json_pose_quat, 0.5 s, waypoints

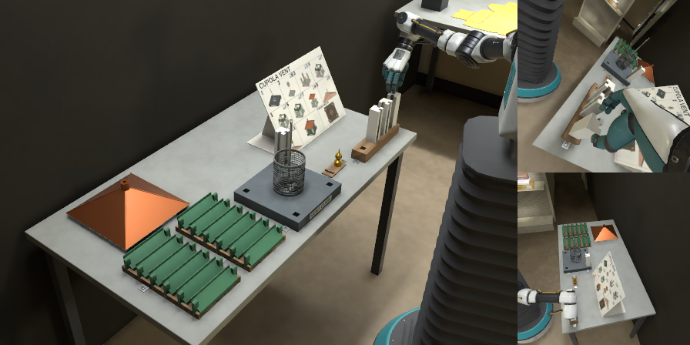R 380 -578 201, 0 0 -100, 34 94 0, 49, tips 15 15 124, 24 79 125, 6 79 125, -10 41 66, -22 39 60. Base. Camera 267 1465 1222, 25 -77 -58, -95 -31 1
{"arm": {"position": [0.380, -0.578, 0.201], "rotation": [0.002, -0.170, -0.985, 0.000], "gripper": 0.049, "thumb": [0.015, 0.015, 0.124], "index": [0.024, 0.079, 0.125], "middle": [0.006, 0.079, 0.125], "ring": [-0.010, 0.041, 0.066], "little": [-0.022, 0.039, 0.060]}, "base": [0.000, 0.000, 0.000]}

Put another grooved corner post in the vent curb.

{"arm": {"position": [0.381, -0.577, 0.165], "rotation": [-0.003, -0.174, -0.985, 0.001], "ring": [-0.010, 0.041, 0.065], "little": [-0.021, 0.039, 0.059]}}
